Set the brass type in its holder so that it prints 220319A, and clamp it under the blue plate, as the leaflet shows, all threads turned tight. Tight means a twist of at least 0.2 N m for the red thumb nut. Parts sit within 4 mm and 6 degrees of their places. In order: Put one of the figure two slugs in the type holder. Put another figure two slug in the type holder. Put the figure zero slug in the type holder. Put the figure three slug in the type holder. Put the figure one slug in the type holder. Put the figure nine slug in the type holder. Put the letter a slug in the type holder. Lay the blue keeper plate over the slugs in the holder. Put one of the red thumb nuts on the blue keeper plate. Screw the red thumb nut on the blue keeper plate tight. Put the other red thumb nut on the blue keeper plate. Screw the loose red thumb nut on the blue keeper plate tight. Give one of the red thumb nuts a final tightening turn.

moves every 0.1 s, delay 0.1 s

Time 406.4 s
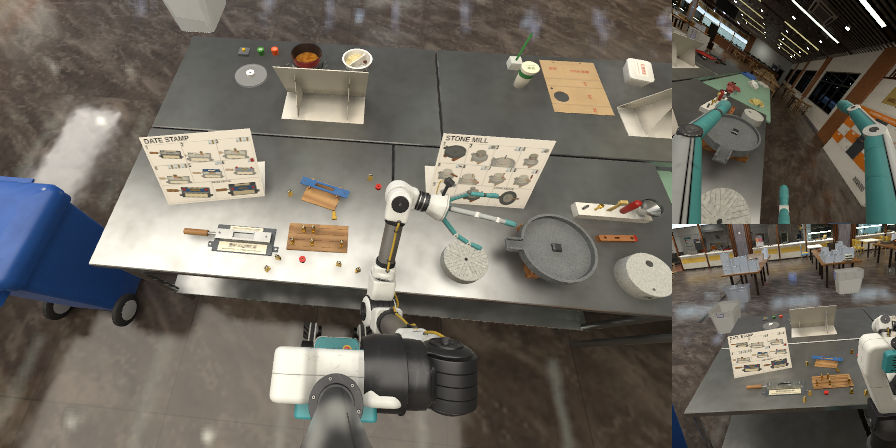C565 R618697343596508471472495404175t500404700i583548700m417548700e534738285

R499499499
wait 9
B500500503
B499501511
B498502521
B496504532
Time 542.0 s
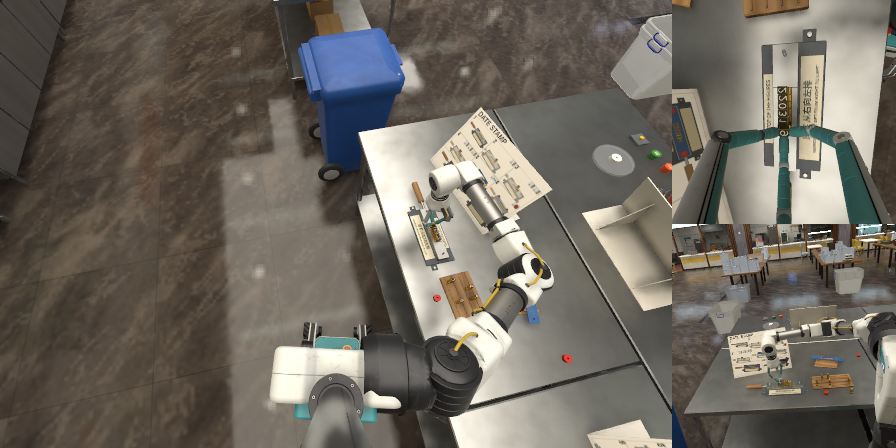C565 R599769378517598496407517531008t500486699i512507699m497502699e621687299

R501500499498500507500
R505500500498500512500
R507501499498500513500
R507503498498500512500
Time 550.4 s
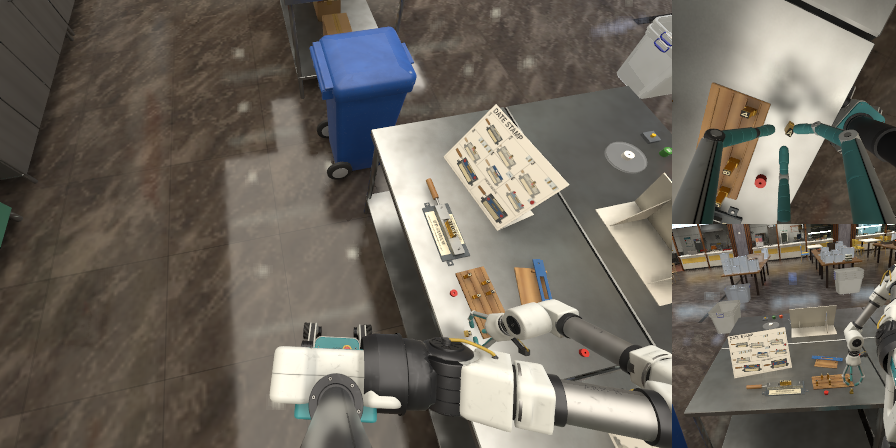C565 R621768273501600500400501493032t500478699i520512699m481511699e638621227

hold
hold
R497505499t500501500i498499500m502499500
R496511499500501501500t500505499i492495498m507496498
R495518499t500501500i498499500m501499500
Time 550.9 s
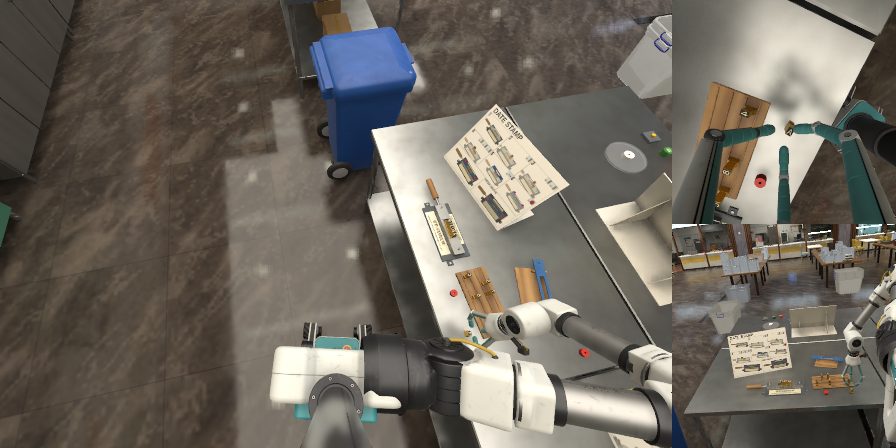C565 R621768274501600500400501493031t500478699i519511699m481511699e639621228

R496521499t500499501i502501501m498501501
R497519499i504502501
R498515499
hold
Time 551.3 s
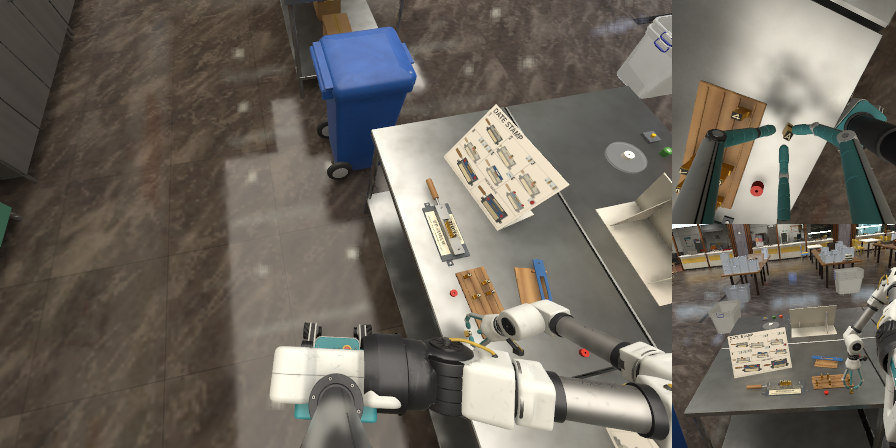C565 R620774273499600500400500494029t500479700i518510700m482510699e641626230

R498504499
hold
Rt500503500i498499500m502499500
Rt500505500i496498500m504498500
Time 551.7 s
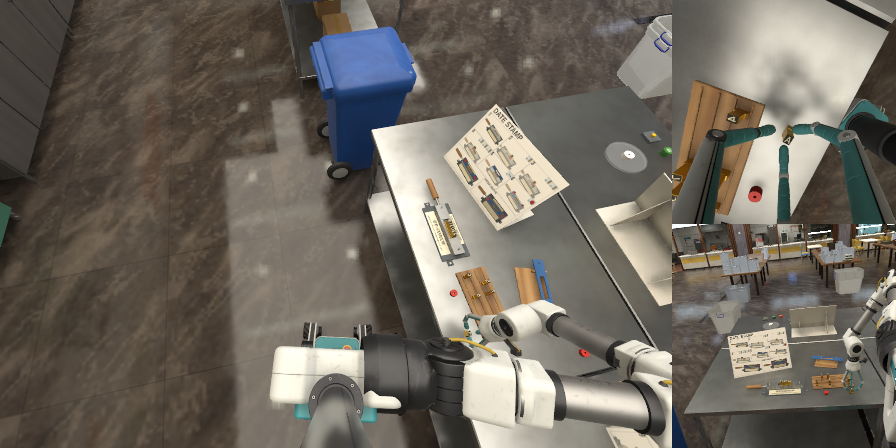C565 R620777273500600500400500494030t500479700i519511699m482510699e641628231

Rt500505500i496498500m504498500
R498499500t500505500i496498500m504498500
Rt500505500i496498500m504498500
Rt500505500i496498500m504498500
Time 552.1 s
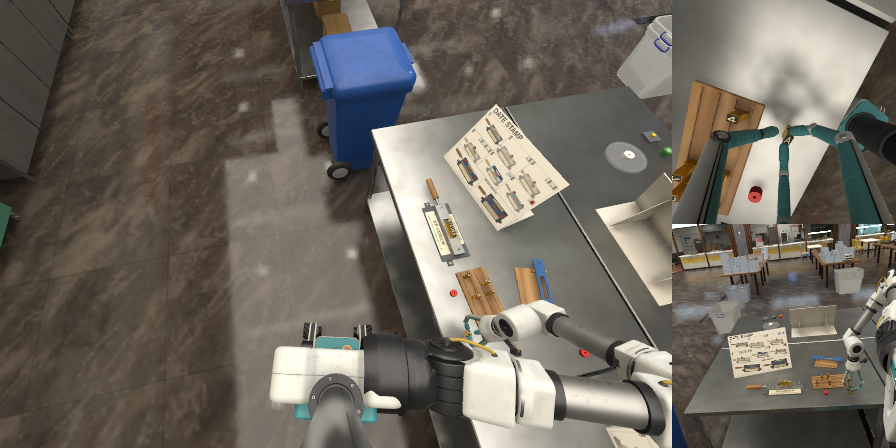C565 R620777273500600500400500494019t500485700i514508699m486508699e641628231

Rt500505500i500500499m501500500
Rt500505500i500501500m500501500
Rt500505500
Rt500505500
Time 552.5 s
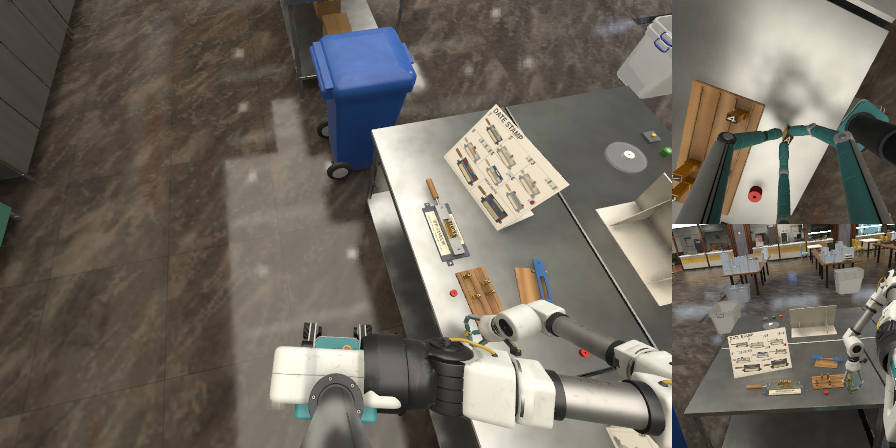C565 R620777273500600500400500494014t500492700i514508699m487508700e641628231

Rt500502499i496498499m504497499
Rt500504497i491495496m510494496
Rt500503498i492495497m509495497
Ri493497498
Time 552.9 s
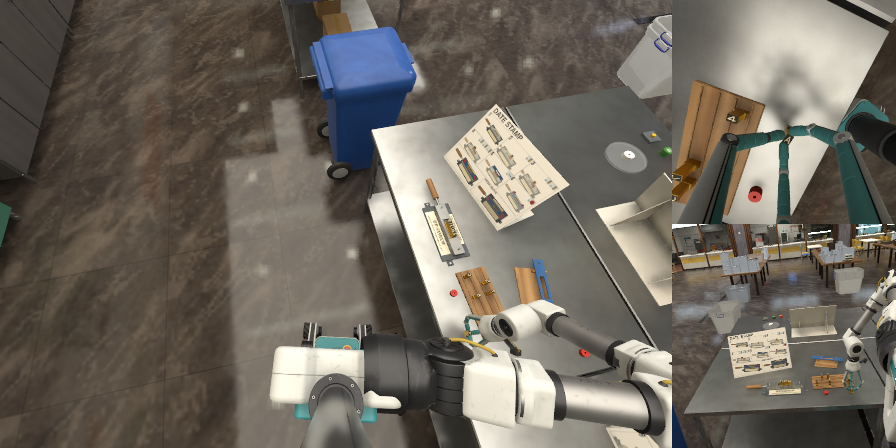C565 R620777273500600500400500494009t500495699i513507699m488506700e641628231

hold
Rt500504499
hold
Ri492497497
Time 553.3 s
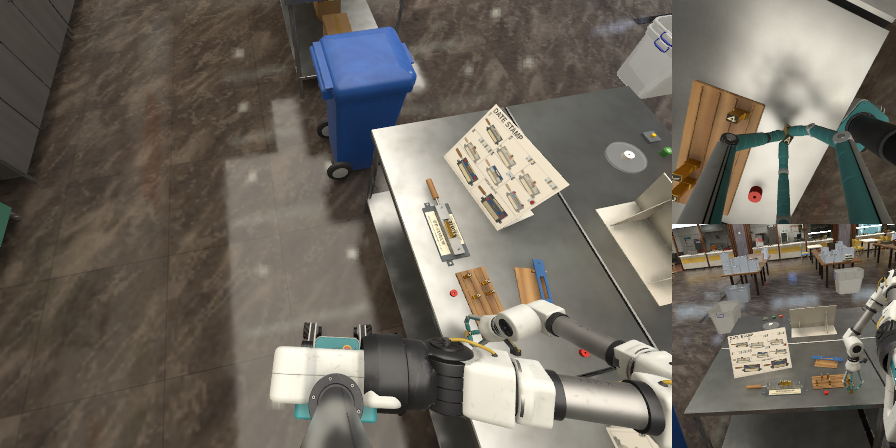C565 R620777273500600500400500494009t500496698i513507699m488506699e641628231

Rm508497497
R498497500m509497497
R498488500t500504498i492496497
R498475502500498499500m509496497
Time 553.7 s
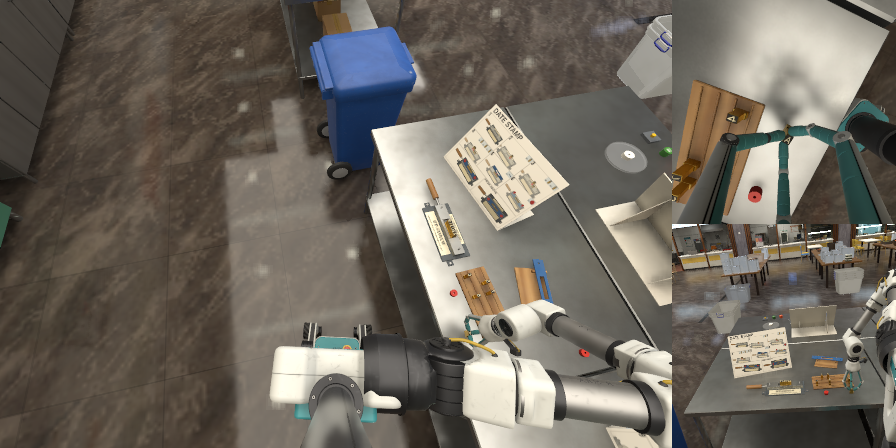C565 R620777273500600500400500494009t500496699i513507699m488506699e641628231

R497460513501493497500i491496497
R494451528502486494500
R493458549504478490500t500505498i490496496m510495496
R491471567506473487500
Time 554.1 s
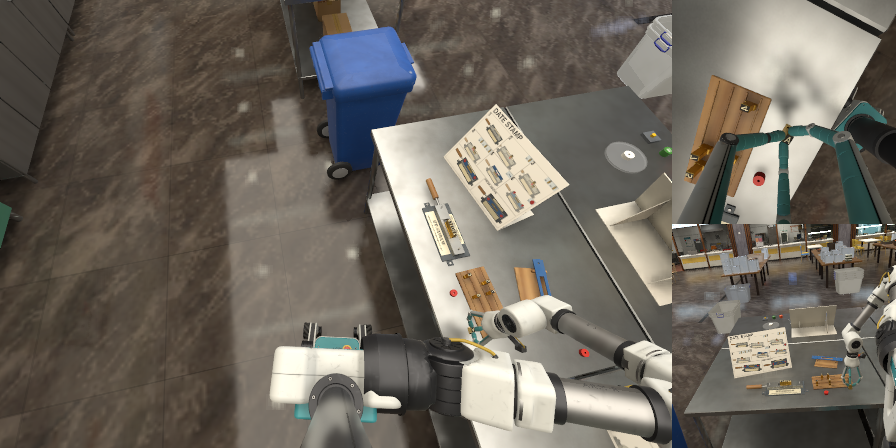C565 R619767277502600501401502488008t500496698i513507699m488506699e639622228

R491485579508468485500
R492492586509465485500i490496497
R493495588507462487500
R493496589505460490500
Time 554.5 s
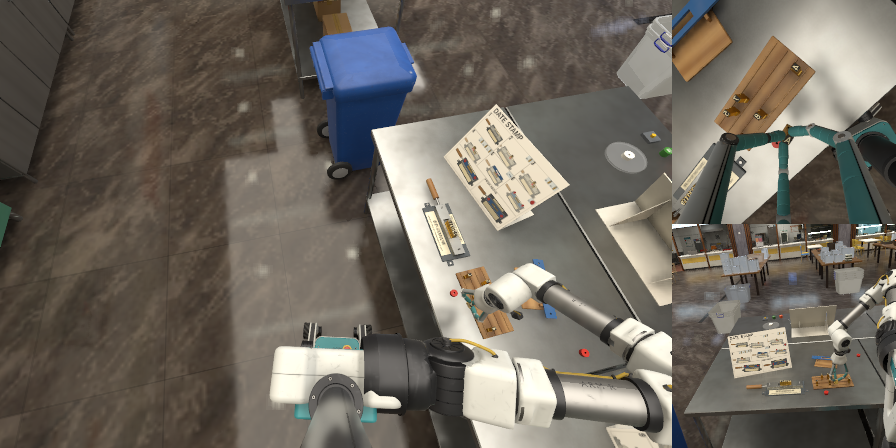C565 R619761296513599509409515462008t500496698i513507699m488506699e643631233

R493496589501458492500
R493496589498457493500
R493496590495458493500
R494496591493458494500e491573554
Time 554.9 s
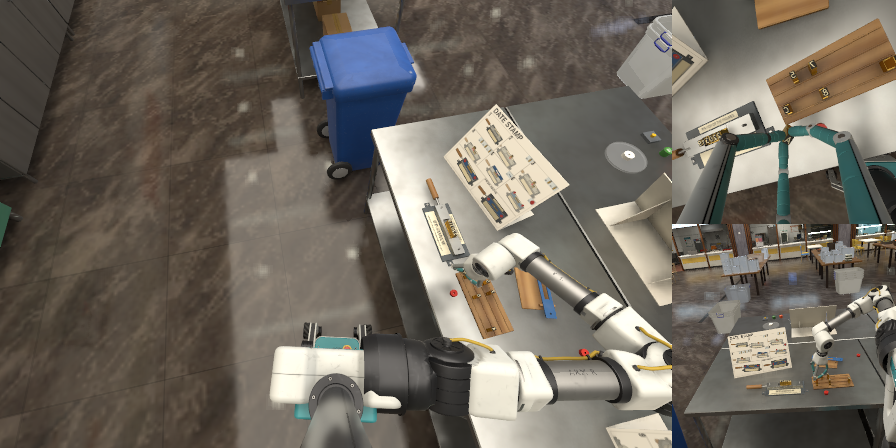C565 R617759328517597520440526424008t500496698i513507699m488506699e646650244

R494496592488460494500e481573570
R493495592484461494500e469566586
R491495593481464493500t500504499m511496496e457555599
R490496591479467493500
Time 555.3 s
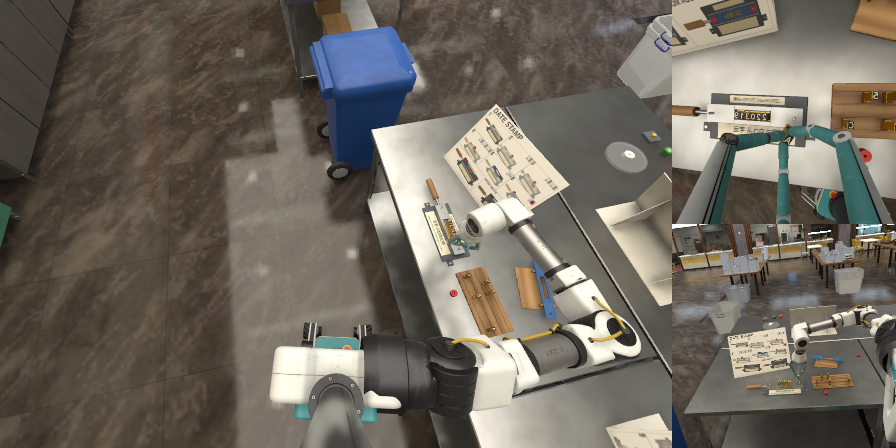C565 R616759356514598516479518404008t500496698i513507699m488506699e641674265

R490507578482472494500
R491517561486478495500
R494524537491485496500
R498524518
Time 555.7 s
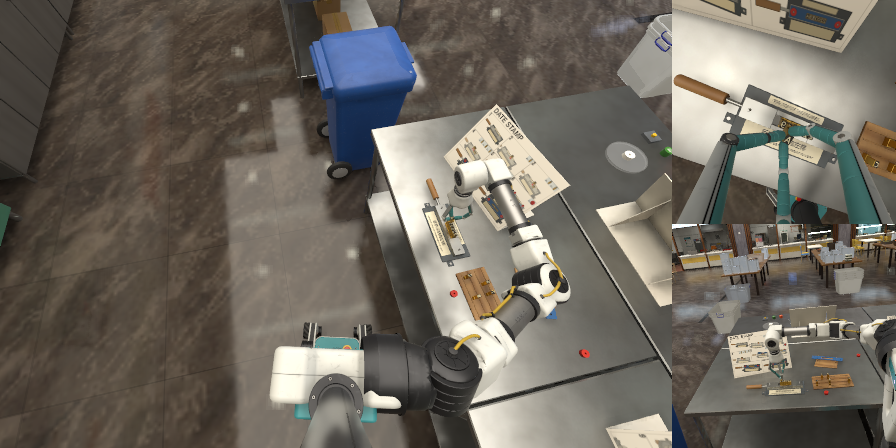C565 R614761381516599500512498401008t500496698i513507699m489506699e625685294

R500517505499496498500
R501509500
hold
hold
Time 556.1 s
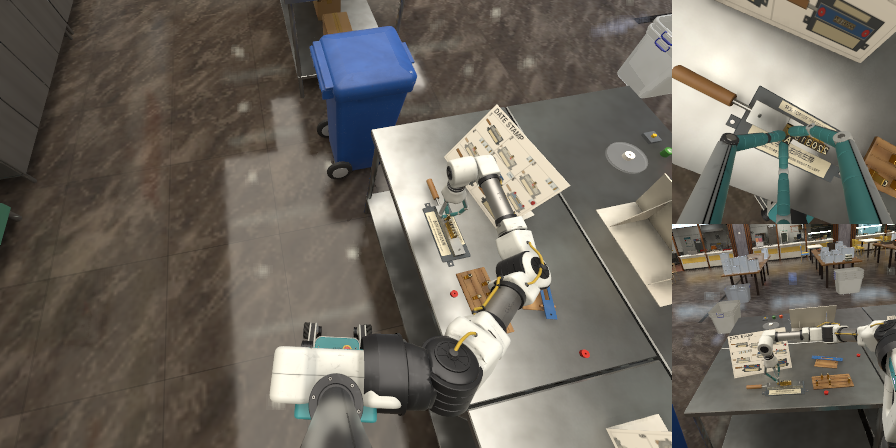C565 R614767385518598497519493402008t500496698i513507699m489506699e620687300

hold
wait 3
R500498498
hold
hold
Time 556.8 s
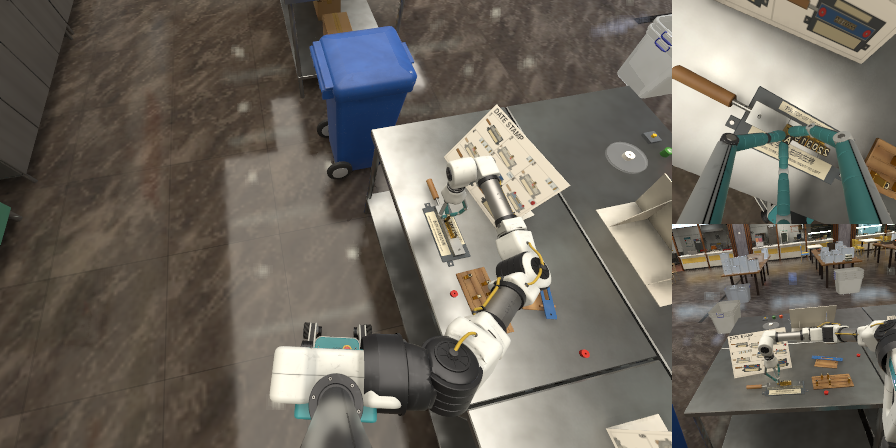C565 R614768385519598497519494402008t500496698i513507699m489506699e620687300

R499498498
hold
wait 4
R499499498499500500500
R499501497497499501500
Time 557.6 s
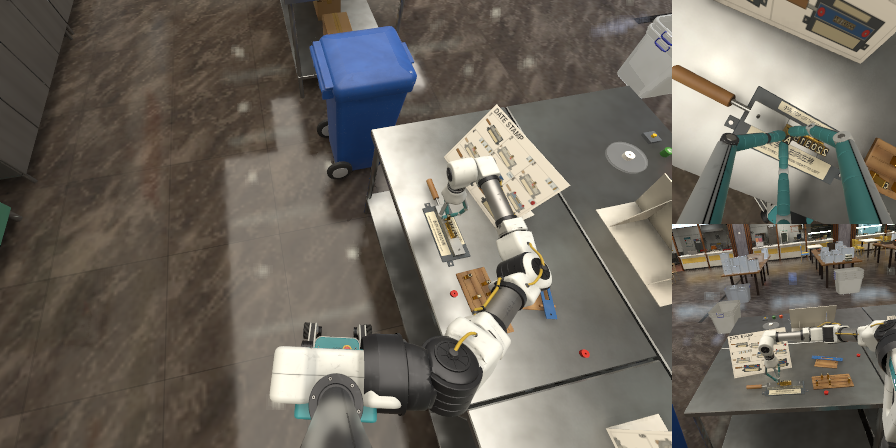C565 R614768385519598497519494402008t500496698i513507699m489506699e620687300

R499502496496498501500
R499503497496498501500
R499503498
R499503498
